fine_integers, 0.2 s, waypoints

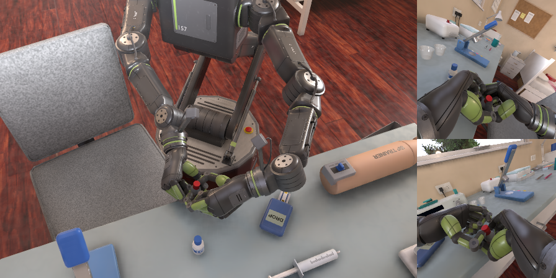R 664 284 14, 22 81 -54, 97 -16 17, 0, tips 22 37 109, 20 47 106, 6 46 60, -10 44 56, -22 42 51. L 659 261 44, -11 -88 -46, -99 14 -3, 18, tips 18 -22 105, 17 -67 107, 6 -43 74, -10 -40 66, -21 -39 59. Camera 1031 474 720, -59 -27 -76, -41 91 -1
66376,28436,1449,-17512,-16318,-11085,0,2250,3749,10884,1994,4693,10615,610,4587,5958,-1002,4350,5570,-2200,4157,5093,65885,26097,4437,14123,-16524,8903,1839,1782,-2206,10545,1728,-6747,10740,629,-4343,7428,-984,-3997,6613,-2148,-3883,5923

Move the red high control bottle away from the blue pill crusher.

66355,28443,1454,-17508,-16323,-11098,0,2144,6213,9110,2361,3270,9456,648,4510,6225,-1014,4378,5566,-2167,4152,5099,65803,26087,4433,13751,-16886,8591,1500,1736,-2515,10499,1724,-6729,10740,628,-4350,7445,-988,-3987,6614,-2125,-3886,5928
